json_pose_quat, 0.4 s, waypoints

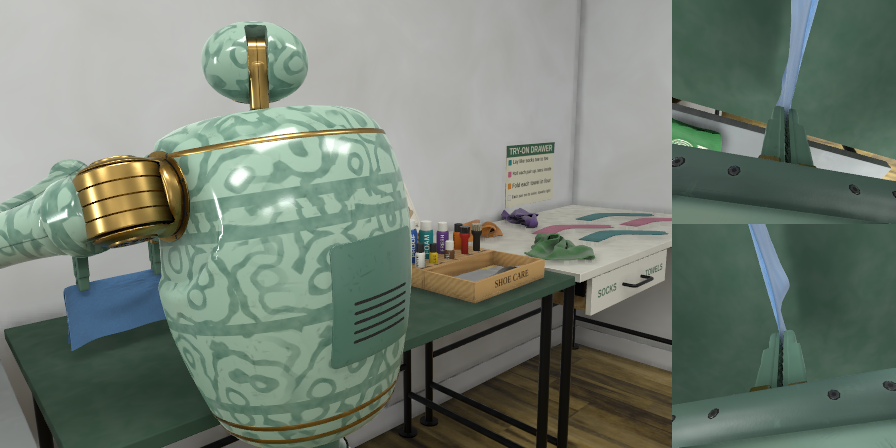R 500 -38 166, 1 0 -100, 99 -11 1, 2. L 516 121 166, 1 0 -100, -99 10 -1, 2. Base. Camera -577 575 466, 65 -74 -18, -75 -66 -3
{"right": {"position": [0.500, -0.038, 0.166], "rotation": [0.001, 0.745, 0.667, 0.003], "gripper": 0.002}, "left": {"position": [0.516, 0.121, 0.166], "rotation": [0.006, -0.671, 0.741, -0.002], "gripper": 0.002}, "base": [0.000, 0.000, 0.000]}

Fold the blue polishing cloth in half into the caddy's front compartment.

{"right": {"position": [0.457, -0.049, 0.186], "rotation": [-0.001, 0.742, 0.670, 0.001], "gripper": 0.000}, "left": {"position": [0.465, 0.104, 0.186], "rotation": [-0.002, -0.685, 0.728, -0.002], "gripper": 0.000}}
